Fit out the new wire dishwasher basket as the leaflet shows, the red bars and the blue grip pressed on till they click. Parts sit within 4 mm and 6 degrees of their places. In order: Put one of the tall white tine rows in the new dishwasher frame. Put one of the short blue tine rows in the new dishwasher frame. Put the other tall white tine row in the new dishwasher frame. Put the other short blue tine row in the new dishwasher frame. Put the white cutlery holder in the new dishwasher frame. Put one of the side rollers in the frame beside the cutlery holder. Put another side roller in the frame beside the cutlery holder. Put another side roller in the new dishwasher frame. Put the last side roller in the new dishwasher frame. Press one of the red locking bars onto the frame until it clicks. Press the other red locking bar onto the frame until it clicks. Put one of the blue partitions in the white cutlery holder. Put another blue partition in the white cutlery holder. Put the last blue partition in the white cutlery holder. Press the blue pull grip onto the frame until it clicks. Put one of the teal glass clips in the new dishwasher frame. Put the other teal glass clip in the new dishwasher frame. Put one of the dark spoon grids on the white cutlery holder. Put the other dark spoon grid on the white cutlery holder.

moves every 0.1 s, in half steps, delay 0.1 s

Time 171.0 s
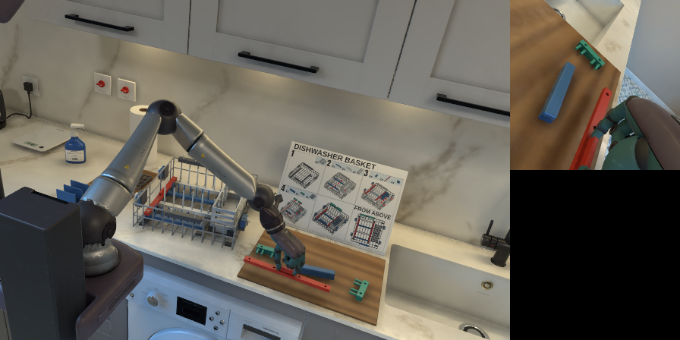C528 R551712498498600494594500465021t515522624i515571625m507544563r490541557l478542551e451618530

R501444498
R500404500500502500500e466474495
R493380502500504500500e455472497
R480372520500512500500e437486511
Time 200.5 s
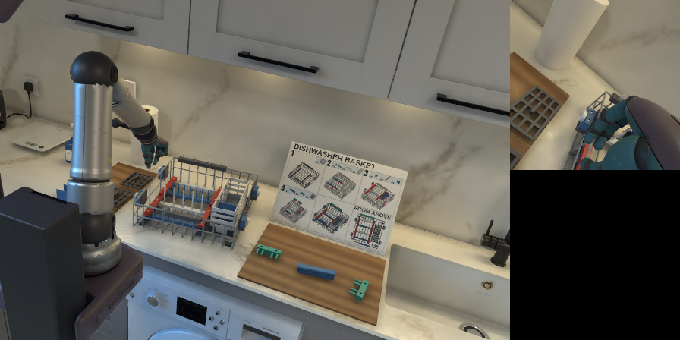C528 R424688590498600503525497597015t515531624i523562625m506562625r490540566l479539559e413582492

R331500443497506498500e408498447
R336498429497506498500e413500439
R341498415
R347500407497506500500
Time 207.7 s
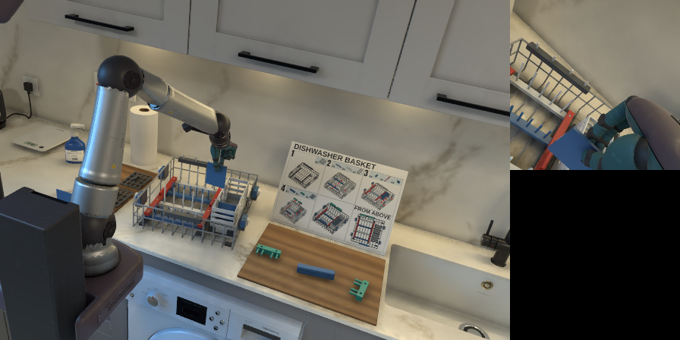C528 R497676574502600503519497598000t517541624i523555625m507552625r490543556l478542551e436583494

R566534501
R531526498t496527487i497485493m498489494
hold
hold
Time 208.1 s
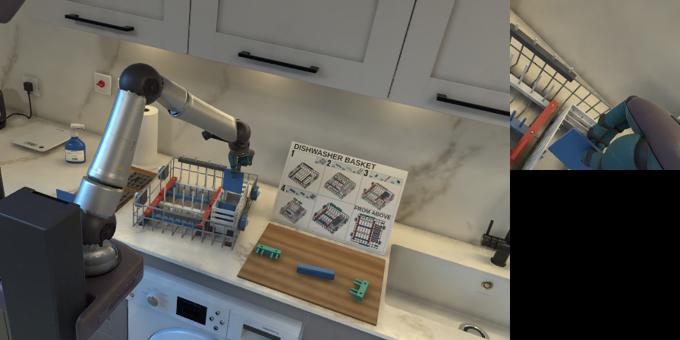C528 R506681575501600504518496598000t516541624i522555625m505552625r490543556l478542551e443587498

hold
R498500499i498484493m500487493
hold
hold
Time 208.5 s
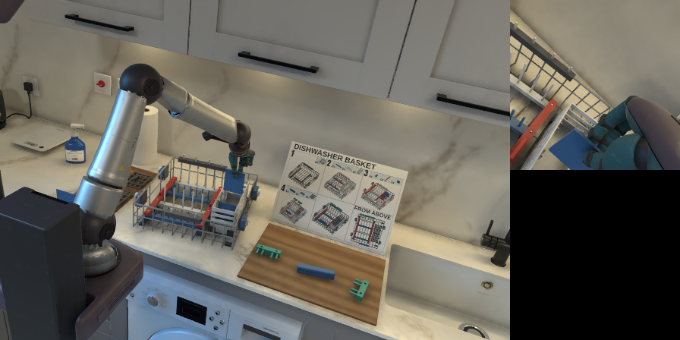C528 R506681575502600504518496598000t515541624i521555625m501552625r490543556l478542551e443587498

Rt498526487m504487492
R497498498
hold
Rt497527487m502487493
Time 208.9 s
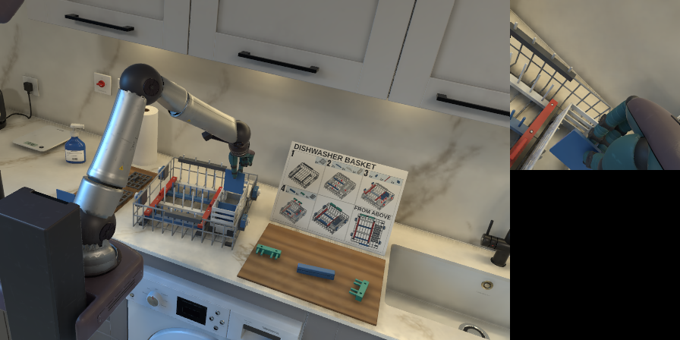C528 R505681575502600504518496598000t515540624i521554625m503552625r490543556l478542551e442587498

hold
Rt496527487m500488493
Ri499487494m497490494
R498500499
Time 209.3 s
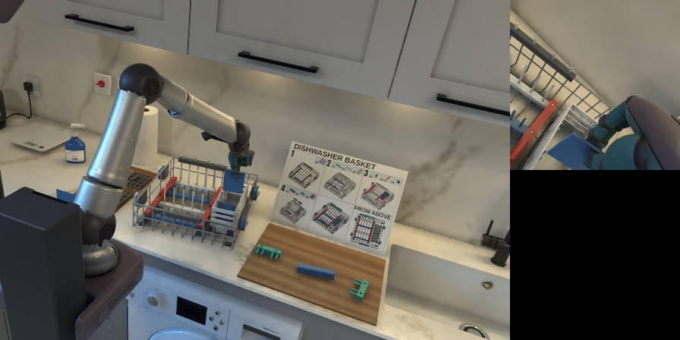C528 R505681575502600504518496598000t513540624i522553625m506554626r490543556l478542551e442587498

R498502496503500500500t499527488m499486493
R498508496506500499500i498489495m497485492
R498514496
R498518496
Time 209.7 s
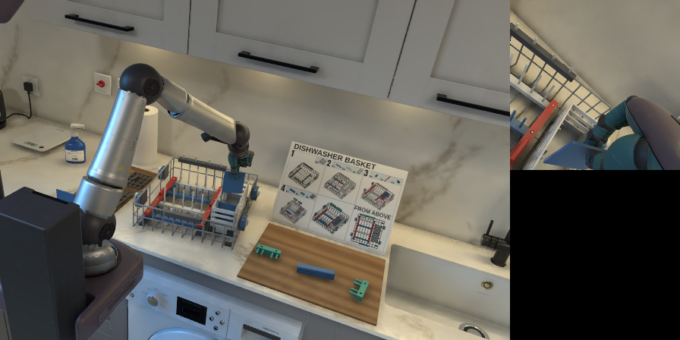C528 R505682575502600506518494598000t510541624i522551624m508555626r490543556l478542551e443586498

R500514497t503526488i499490496m497483491
R500508497
hold
hold
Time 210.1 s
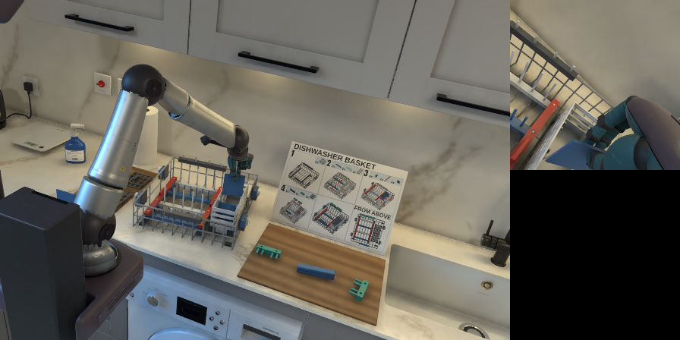C528 R505684575502600506518494598000t510541624i524551624m504555626r490543556l478542551e444587498

Rt505527488i497491496m500482490
hold
hold
Rt506527488
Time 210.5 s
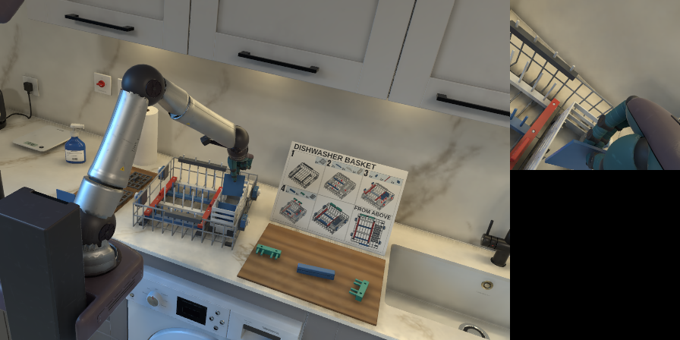C528 R505684575502600506518494598000t511541624i523551624m508555626r490543556l478542551e444587498

hold
hold
R500488497
R500480497t507527488
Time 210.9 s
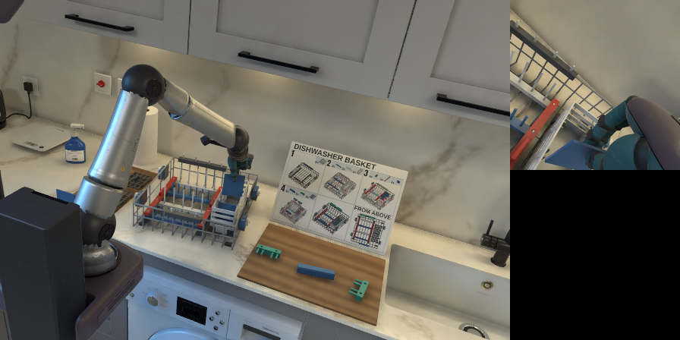C528 R505684575502600506518494598000t511541624i522551625m509555626r490543556l478542551e444587498

R500478497
R500486497
hold
Rt508527487m496482489
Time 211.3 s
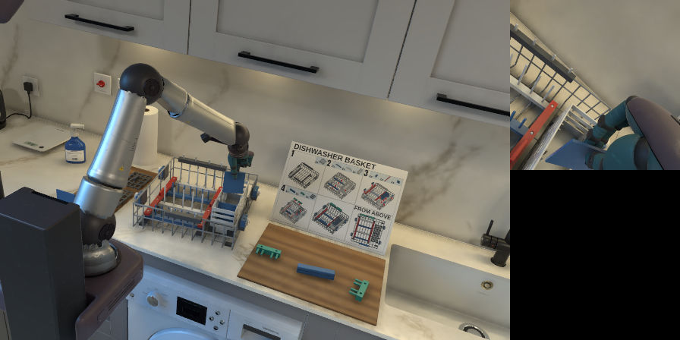C528 R505681575502600506518494598000t512540624i523552625m509555626r490543556l478542551e443586497

hold
hold
R498500499502508501500
R497500500502514504500
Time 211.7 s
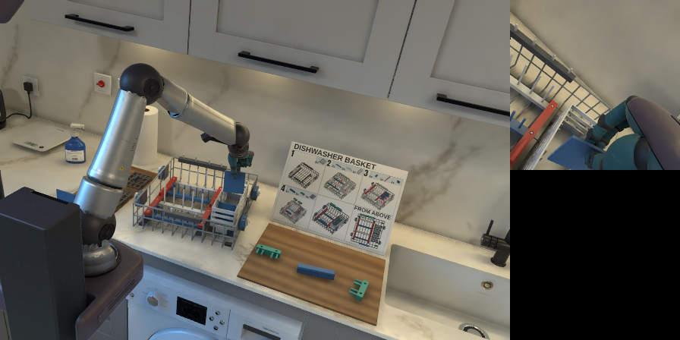C528 R505681575502600506519493598000t512541624i523553625m507554626r490543556l478542551e443586497

R494500501502520504500
R496498502502522504500
R497498500500516503500t509527488i498488495
R498498499
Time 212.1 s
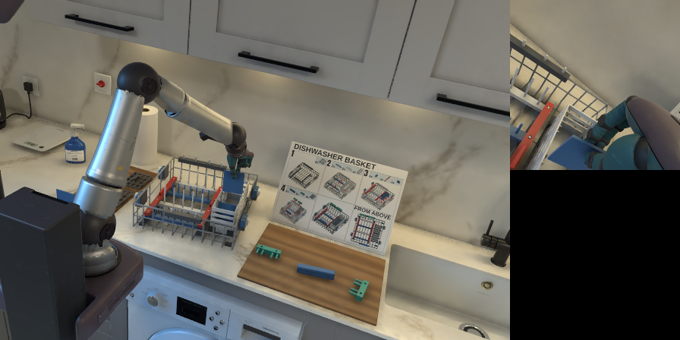C528 R505681575500600507529493595000t513541624i523553625m507554626r490543556l478542551e441586497

hold
hold
Rt505528487m498485491
hold
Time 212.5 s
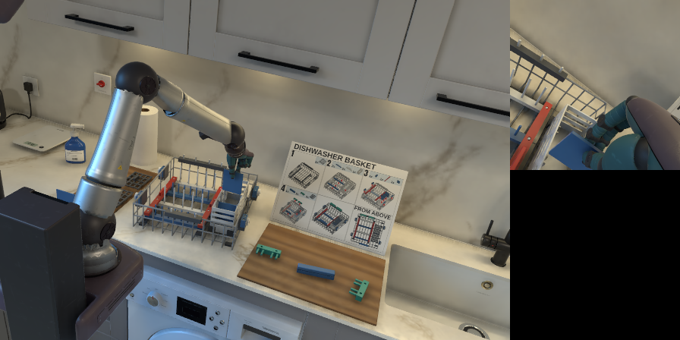C528 R505681575500600507530493595000t515540624i524553625m507553625r490543556l478542551e441586497

R500500497500496500500
R501500496502488501500
R501500496502480501500
R502498494502476501500e519506504
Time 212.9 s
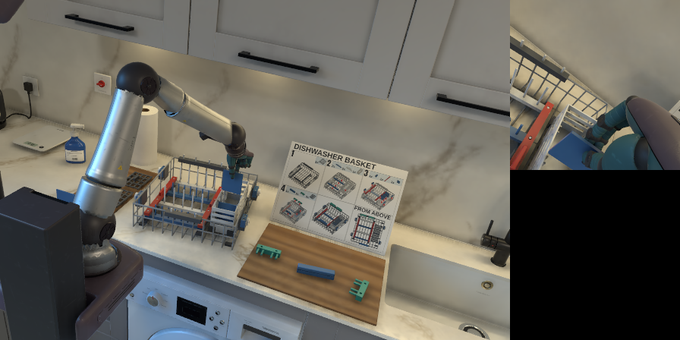C528 R504682575499600507526493596000t516540624i524553625m509553625r490543556l478542551e442586497

R502498494503478500500
hold
hold
R500498497500498500500
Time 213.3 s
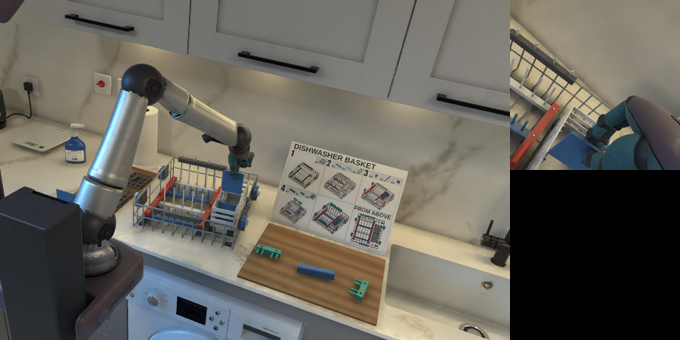C528 R505681575499600508516492598000t516540624i524553625m509553625r490543556l478542551e444586497

hold
hold
R501500498499498502500
R504502498498498503500
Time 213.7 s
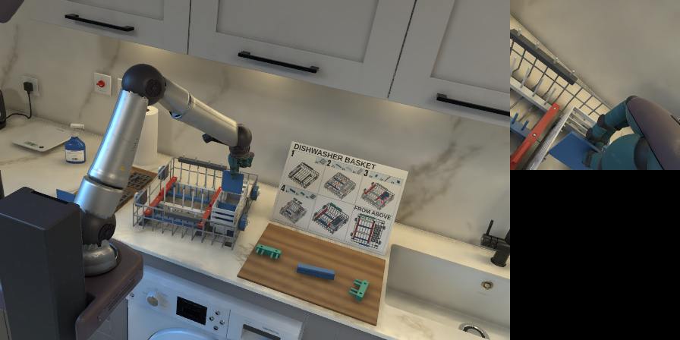C528 R505681575499600508516493598000t516540624i524553625m509553625r490543556l478542551e444587498

R504510498
R504516498
hold
R500508497
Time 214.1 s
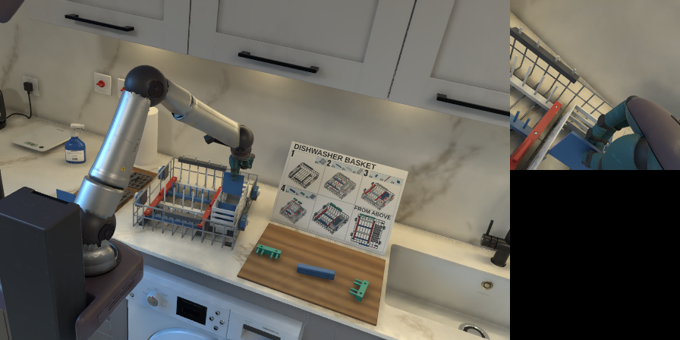C528 R505684575497600507515494599000t516540624i524553625m509553625r490543556l478542551e446588499

Rt505528487m496484491
hold
hold
R500520497m498485492
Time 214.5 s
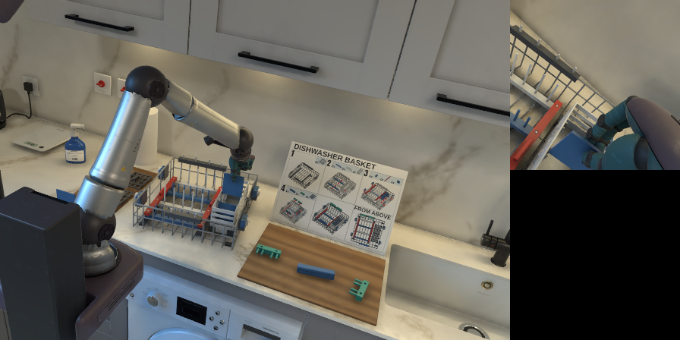C528 R505684575497600507515494599000t516540624i524554625m507552625r490543556l478542551e446588499

R500542497
R500564497500498500500
R501574498m500487493
R500578497502498501500
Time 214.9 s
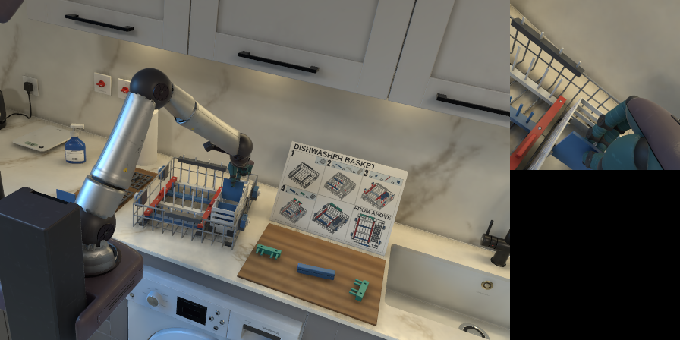C528 R505692575497600507514494599000t515540624i524554625m503552625r490543556l478542551e449590501

R500576497i497487494m502489493
R500566497m504490495
R500548497
R500528497t504528487m500487493
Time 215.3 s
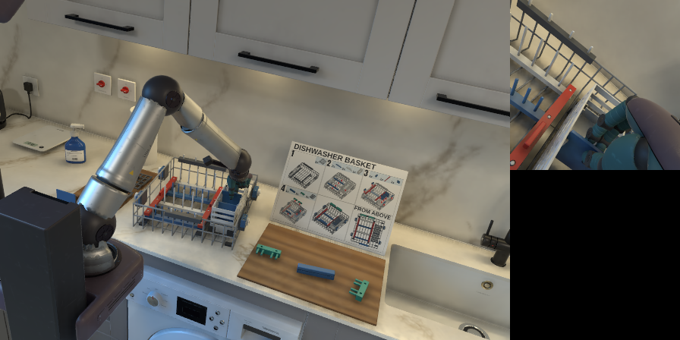C528 R506704575497600507514493599000t516540624i524554625m506553626r490543556l478542551e455594504

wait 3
Rt502521491i498490496m499489494
Rt501507498i499496499m500496499
Rt500499500i500501500m500501500
Rt500497500i500503500m500503500
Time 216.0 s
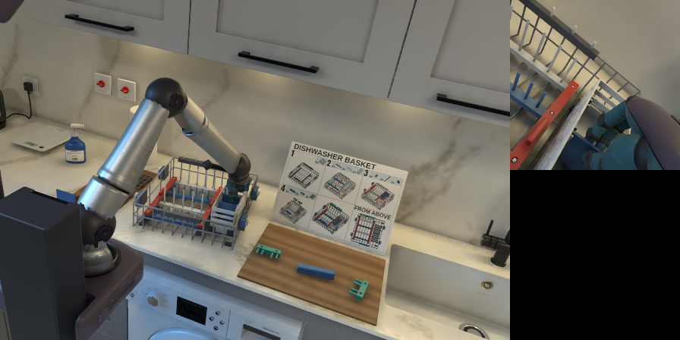C528 R505705575497600507514493599000t516539625i524555626m506553626r490543556l478542551e456595504

Rt500496500i500505500m500505500
Rt499493499i500508499m500509499r500498504l500499504
Rt499494500i500505500m500507500r500499504l500499503
Rt499497500i500502500m500504500r500498507l501498506
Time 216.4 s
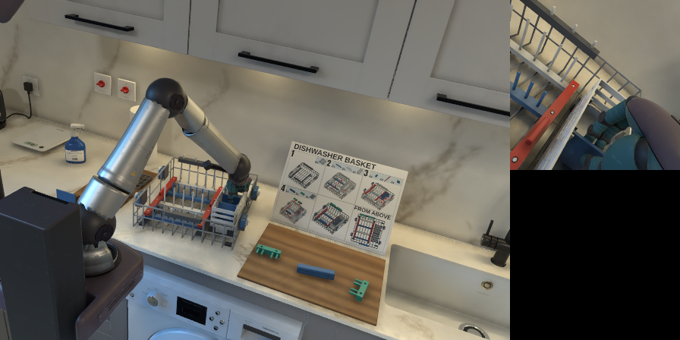C528 R505706575497600507514493599012t516533624i524561625m506560625r490542558l478541553e456595504

Rl501499503
Rm500499500r500500503l500500503e510500490
R498500499r500500502l500500502e527498473
Rr500500502e541498458
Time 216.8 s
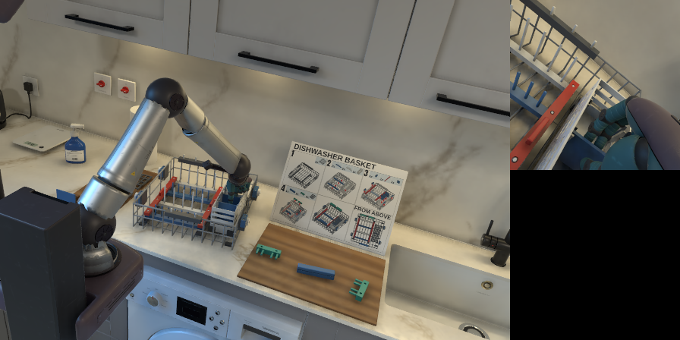C528 R505705575497600507514493599015t515532625i524562625m506562625r490541563l478540557e458595503

Rr500500502e548498451
R500498497r500500502l501500501e550502450
Re548504451
Re547508453
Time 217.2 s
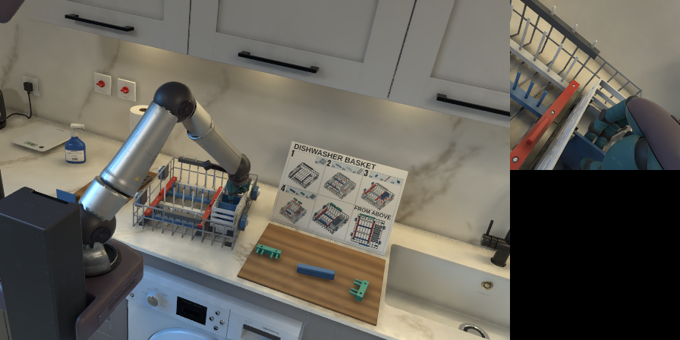C528 R505706574497600507514493599015t515532625i524562625m506561625r490541566l479539559e465595495

Re545510456
Re542512459
Re538512461
Re536514464
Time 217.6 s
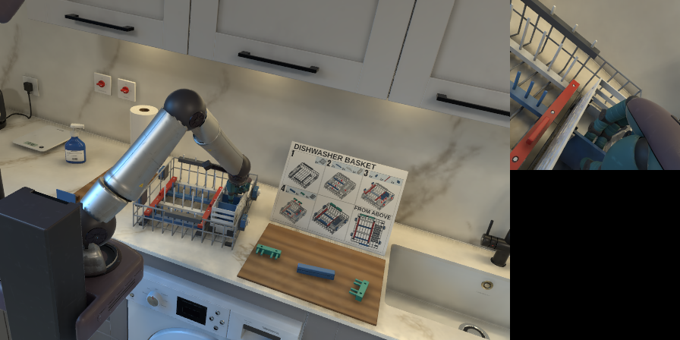C528 R505706574497600507514493599015t515532625i524562625m506561625r490541566l479539559e472596488

Re535516466
Re534516468
R498496499e531516471
R498478499e513502475
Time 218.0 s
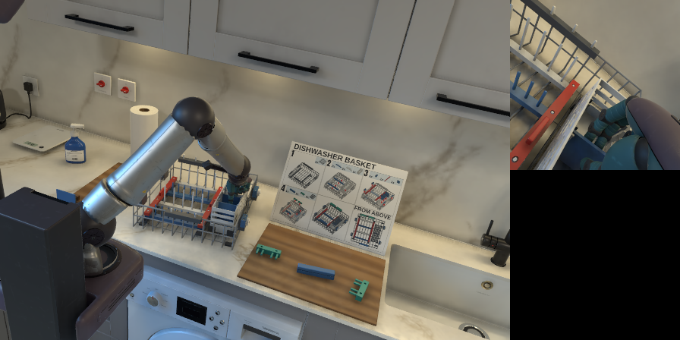C528 R505706574497600507514493599015t515532625i524562625m506561625r490541566l479539559e478599482

R497452500
R478422509
R451402523
R412414542498502499500
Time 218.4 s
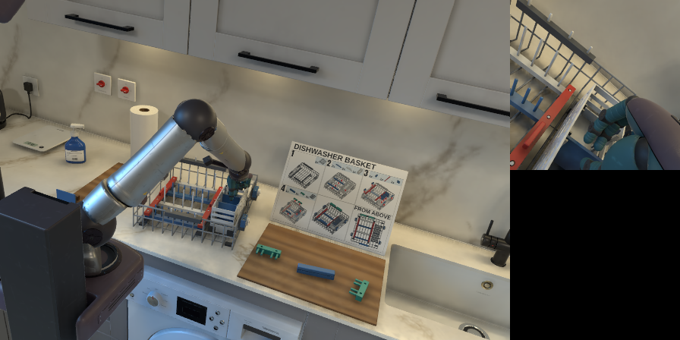C528 R504698575497600507514493599015t515532625i524562625m506561625r490541566l479539559e473594480

R380440558498504499500
R354470566497506500500
R342486570497506500500
R333494561498506499500
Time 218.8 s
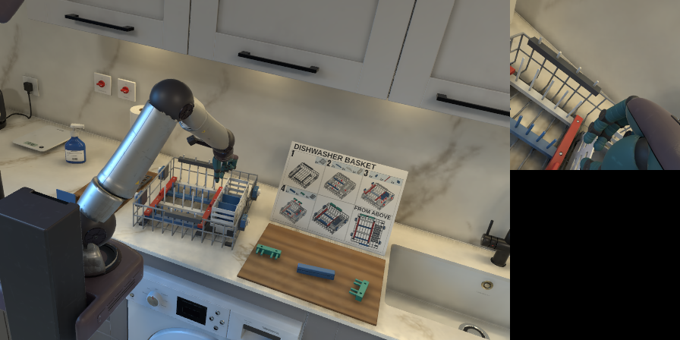C528 R485689585497600506516494598015t515532625i524562625m506561625r490541566l479539559e457587488

R330496551498506499500
R327496536498506499500
R328496525498506499500e371484530
R327496509497506498500e376486513
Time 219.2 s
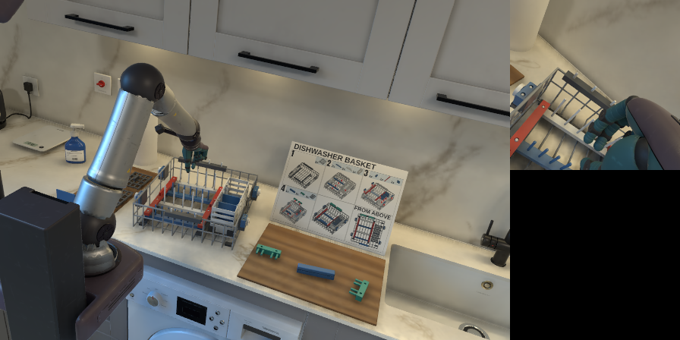C528 R455688594498600505520496598015t515532625i524562625m506561625r490541566l479539559e436584495

R326498496497506498500e382490498
R325498481497506500500e387490484
R324498465497506500500e397492471
R328498450497506500500e404490459
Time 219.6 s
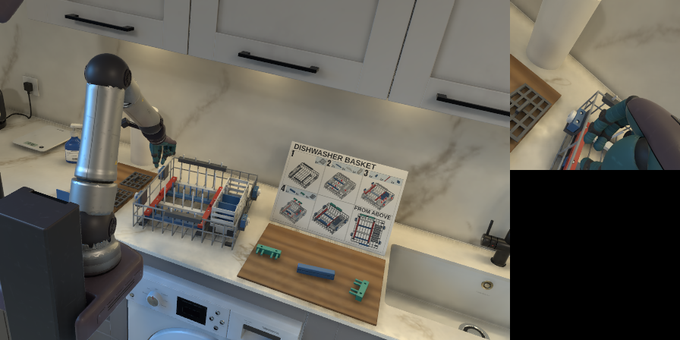C528 R430688593499600503523497597015t515532625i524562625m506561625r490541566l479539559e418582494

R331498435498506499500e409492448
R339498421498506499500e416492438
R345498411498506499500
R353498399497506500500
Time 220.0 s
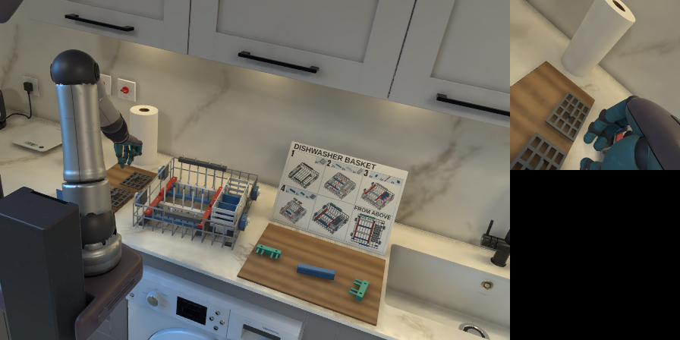C528 R400688581500600502527498596015t515532625i524562625m506561625r490541566l479539559e404580484

R360500390497506500500
R367506384497506500500
R376520381497506500500
R401538402
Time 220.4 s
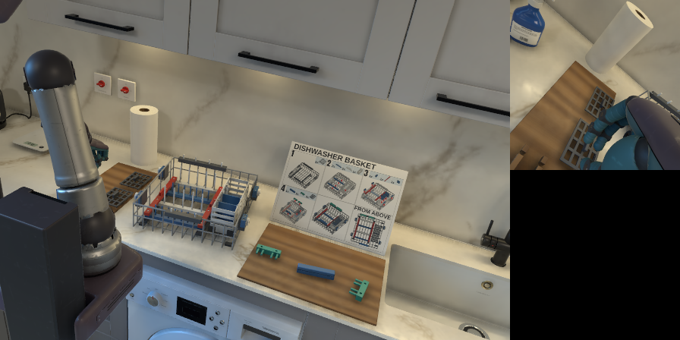C528 R380689565500600501529499596015t515532625i524562625m506561625r490541566l479539559e398579474

R436558435
R469556467
R489538487
R498516496500500500500
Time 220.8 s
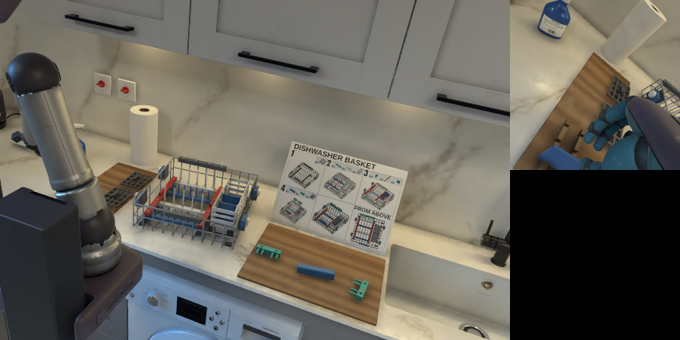C528 R369697555500600500531500595015t515532625i524562625m506561625r490541566l479539559e391582473

hold
hold
hold
R501514498
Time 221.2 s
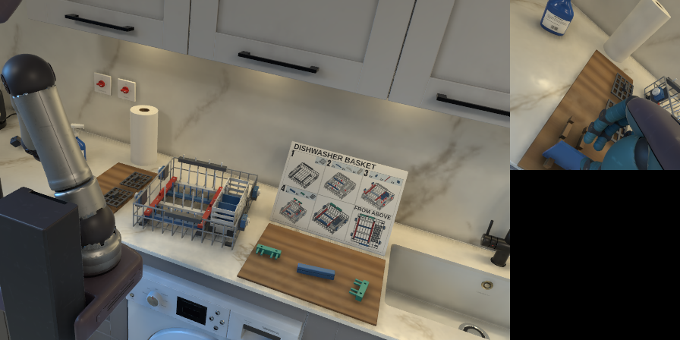C528 R369698555500600500531500595015t515532625i524562625m506561625r490541566l479539559e390582473

R504528498
R504538498
R503538500
R501532498
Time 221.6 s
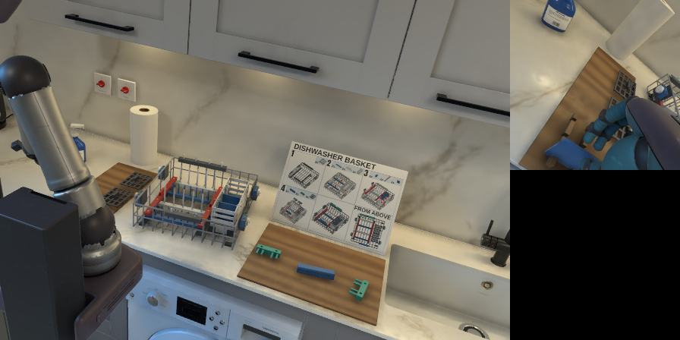C528 R369704555500600500531500595015t515532625i524562625m506561625r490541566l479539559e386584474

R501526498
R502516497
hold
R503502500
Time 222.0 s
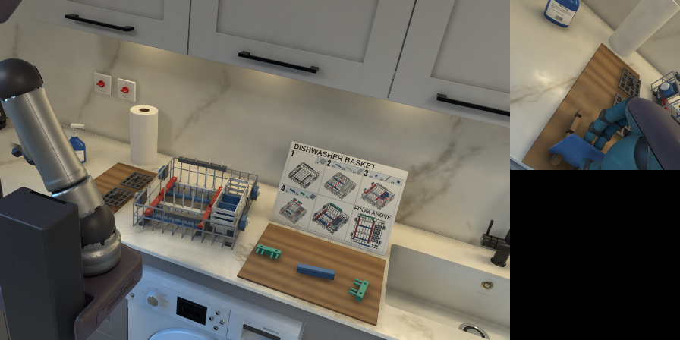C528 R369707555500600500531500595015t515532625i524562625m506561625r490541566l479539559e382586475

Rt500506500i500495500m500495500
hold
Rt500506500i500494500m500495500
Rt500505500i500494500m500495500
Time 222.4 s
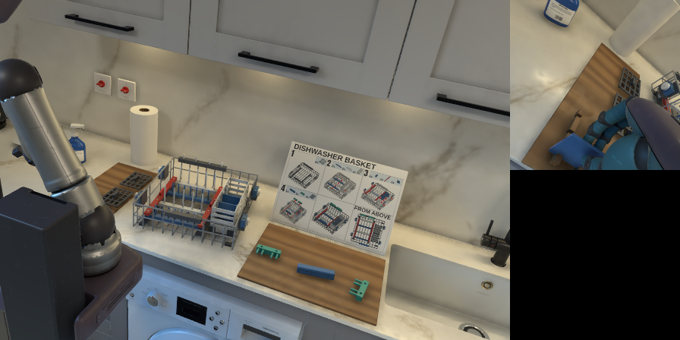C528 R369707555500600500531500595003t515538625i524556626m506556626r490541566l479539559e382586475

Rt500505500i500494500m500495500
Rt500502499i499498499m500499499
Rt501513495i498495497m500496497r500500498l500500499
Rt503523489i497491495m500491494r500500497l500500497
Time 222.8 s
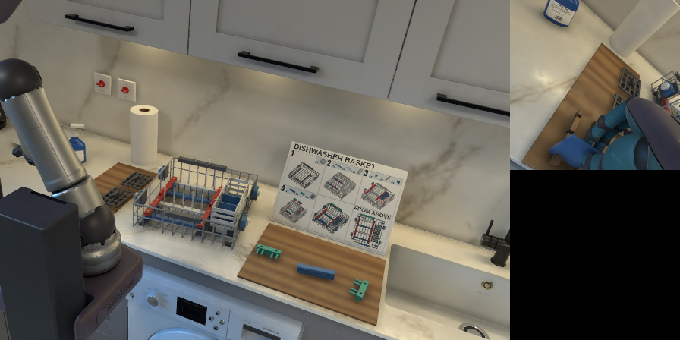C528 R369707555500600500531500595000t515540624i524554625m506555625r490541565l479539559e382586475

R501498498t504528486i497487494m499487493r500500497
R502486497t504526487r500500497l501500497
R502474497t503525488r500500497
R502464497r500500497l501501498
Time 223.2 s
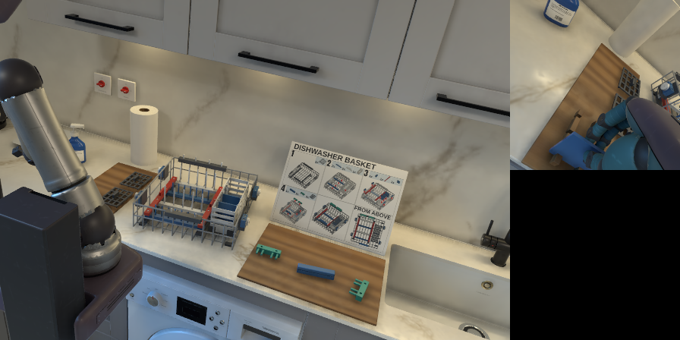C528 R369705555500600500531500595000t515541624i523554625m505554625r490540562l479539555e384585475

R501464498r500500497l500501498
R501472498
Rr500501497l500500498
hold
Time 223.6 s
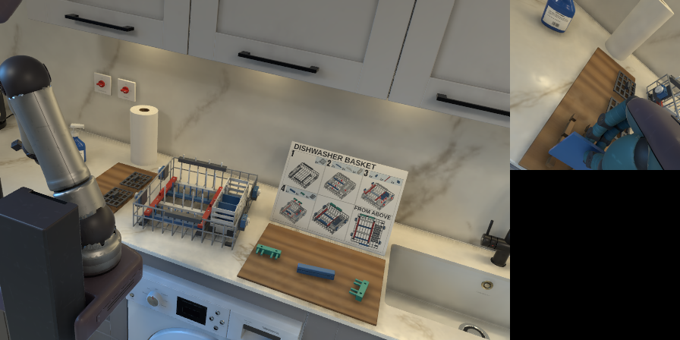C528 R369701555500600500531500595000t515541624i523554625m505554625r490541559l479540553e388583474

Rr500501498l500501498
hold
hold
R501476498r500501499
R504448501
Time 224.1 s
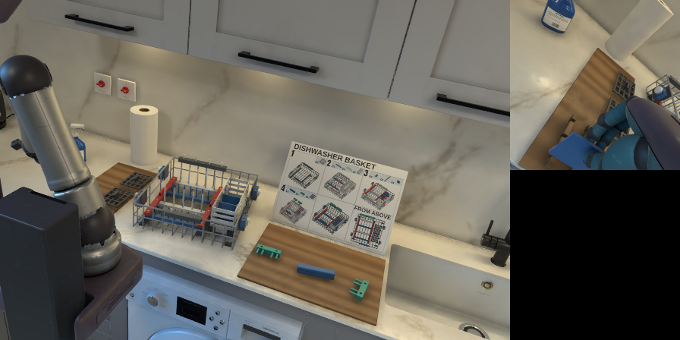C528 R369699555500600500531500595000t515541624i523554625m505554625r490542556l478541551e389583473

R521416508
R546400519500498500500
R582414538
R612438553500496500500
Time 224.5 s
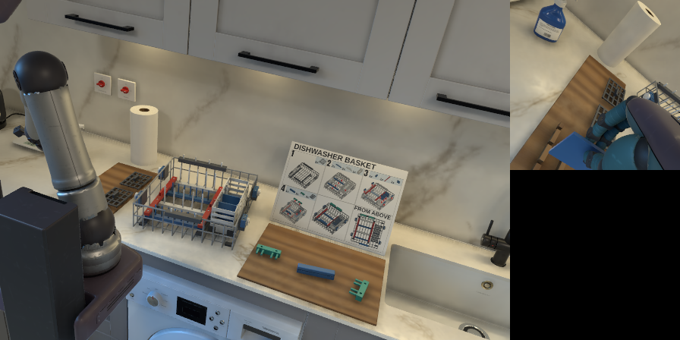C528 R375686558500600500530500595000t515541624i523554625m505554625r490542556l478541551e402578470

R635466562
R649480565503496500500
R654486564
R658490559506496499500
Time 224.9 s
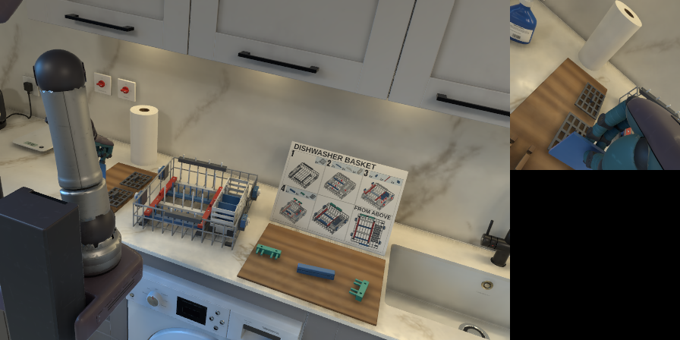C528 R397682568500600500528500596000t515541624i523554625m505554625r490542556l478541551e409577472

R660490556
R661490551504496498500
R660490546
R656490541503496500500
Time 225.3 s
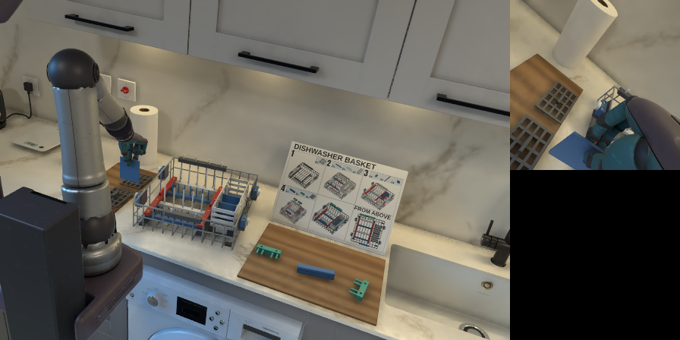C528 R426680578500600502526498596000t515541624i523554625m505554625r490542556l478541551e414577477

R654490534503496500500
R653488531
R657488526504496498500
R661490524
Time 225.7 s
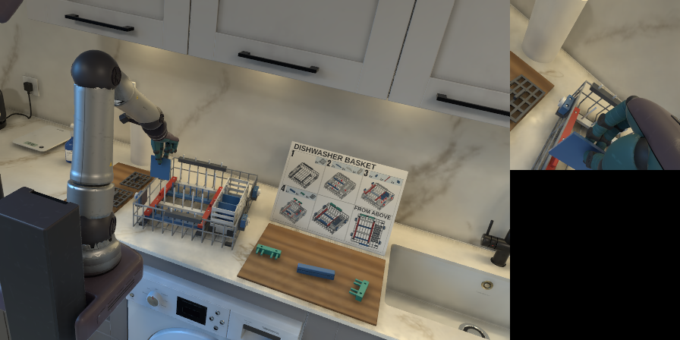C528 R447679583500600503525497597000t515541624i523554625m505554625r490542556l478541551e425578483

R667490519504496498500
R670490516
R669488510503496500500
R668488507503496500500
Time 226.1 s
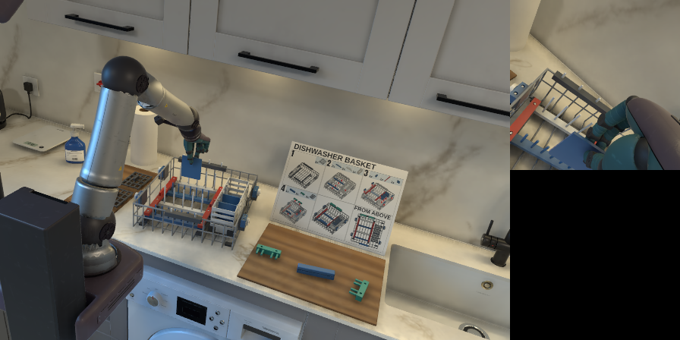C528 R474678587501600504523496597000t515541624i523554625m505554625r490542556l478541551e440581488

R668490502503496500500e591534518
R666492501504496498500e589538518
R638504498
R600524496503498500500
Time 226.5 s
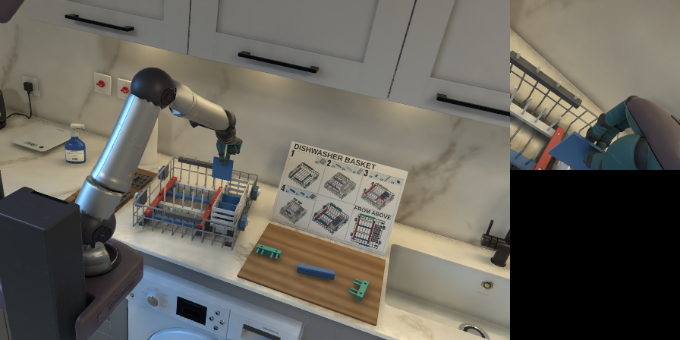C528 R500677588501600505520494598000t515541624i523554625m505554625r490542556l478541551e454587491

R555532496
R527524497
hold
hold
